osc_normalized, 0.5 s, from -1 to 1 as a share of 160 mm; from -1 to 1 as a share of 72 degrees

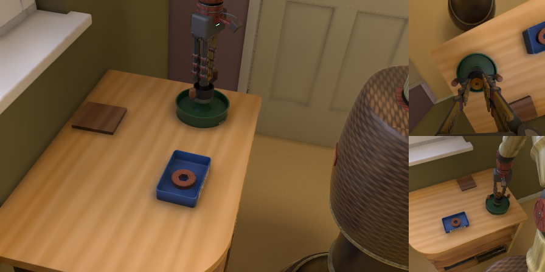R 569 -176 851, 0 0 -100, 34 94 0, 30. Base. Camera 349 854 1479, 15 -76 -63, -97 -25 7

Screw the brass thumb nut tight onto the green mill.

[-0.005, -0.005, 0.000, -0.006, 0.005, -0.480, 0.67, 0.000, 0.000, 0.000]
